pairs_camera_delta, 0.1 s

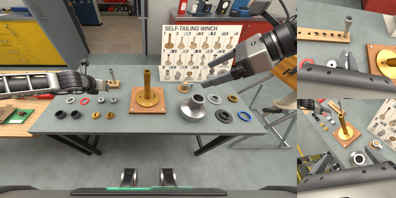R 195 -83 316, -55 24 80, 51 -66 55, 110. L -232 -71 533, 12 -6 99, 98 13 -11, 9. Base. Head 0 50. Camera 470, 0 -64 -77

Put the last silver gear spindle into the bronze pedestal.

R: position x=+0 y=+0 z=+0 | L: position x=+49 y=+12 z=-12 rotation rx=-0.4 ry=+0.6 rz=+0.8 grip=-9 | base forward=+0 left=+0 turn_left=+0.0
